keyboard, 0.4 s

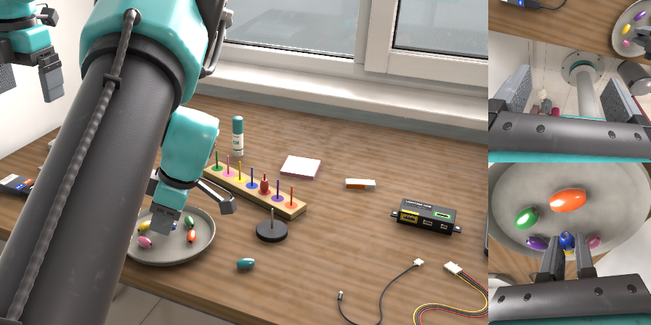R -152 547 738, -34 94 3, -9 0 -100, 17. L -362 307 791, 0 100 0, 92 0 -39, 94. Camera 584, 0 50 87, 100 1 0

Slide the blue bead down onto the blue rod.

R> d19 r57 w18 q11 l6 x3
